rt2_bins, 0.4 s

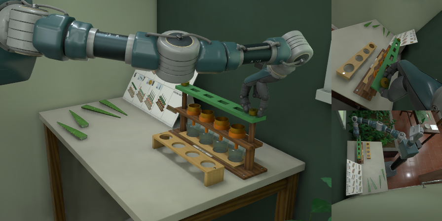R 591 -437 203, 0 0 -100, 16 99 0, 33, tips 15 22 124, 23 70 125, 6 71 125, -10 40 66, -21 39 59. Base. Camera -314 -1049 595, 63 69 -35, 74 -67 1

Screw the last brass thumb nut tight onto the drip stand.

0 126 128 128 128 128 128 164 128 128 128 128 128 128 128 128 128 128 128 128 128 128 128 128 128 128
